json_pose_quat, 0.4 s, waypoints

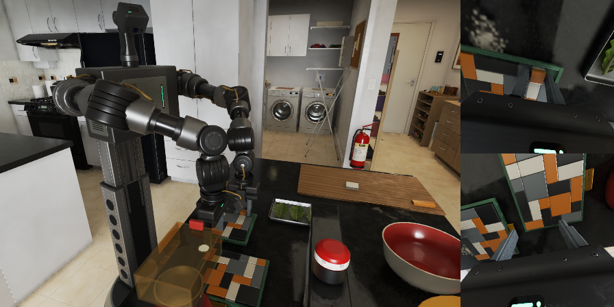R 620 -220 1012, 0 0 -100, 27 -96 0, 82. L 575 21 943, 0 0 -100, 96 27 0, 32. Base. Camera 983 -691 1496, -51 78 -36, 84 55 0
{"right": {"position": [0.620, -0.220, 1.012], "rotation": [0.000, -0.990, -0.138, -0.001], "gripper": 0.082}, "left": {"position": [0.575, 0.021, 0.943], "rotation": [0.001, -0.606, -0.795, -0.001], "gripper": 0.032}, "base": [0.000, 0.000, 0.000]}

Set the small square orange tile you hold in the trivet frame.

{"right": {"rotation": [-0.001, -0.990, -0.138, -0.001]}, "left": {"position": [0.575, 0.021, 0.948], "rotation": [-0.001, -0.606, -0.796, 0.000], "gripper": 0.040}}
